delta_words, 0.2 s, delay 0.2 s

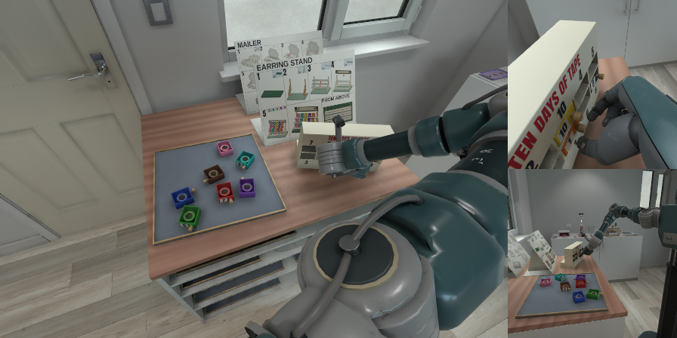R 304 529 512, 4 77 64, 100 0 -7, 13, tips 15 27 125, 15 66 125, 6 44 75, -10 40 66, -21 39 60. Base. Head -50 48. Camera 1421, 0 74 67, 100 0 0

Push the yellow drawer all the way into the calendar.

R right 1 down 4 away 9 close 10t500508500i500494500m500499500r500500500l501500500 B500500500
